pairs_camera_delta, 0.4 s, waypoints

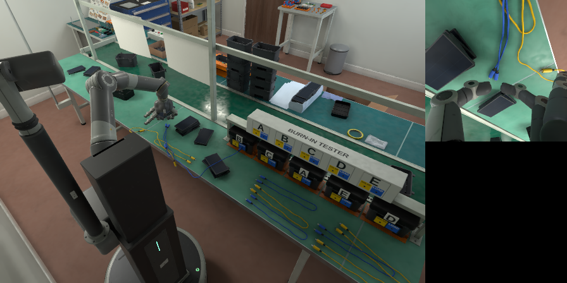R -304 -145 1696, -6 60 80, -99 9 -14, 16, tips 0 -21 158, 30 122 159, 0 18 160, -30 123 158. Base. Camera 1868, -3 -74 -68

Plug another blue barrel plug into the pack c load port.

position x=-14 y=-2 z=+71 rotation rx=-3.1 ry=-3.9 rz=-4.6 grip=+3 thumb thumb_x=+0 thumb_y=-2 thumb_z=+0 index index_x=+0 index_y=+3 index_z=-3 middle middle_x=+0 middle_y=+2 middle_z=+0 ring ring_x=+0 ring_y=+1 ring_z=-1 | base forward=+0 left=+0 turn_left=+0.0
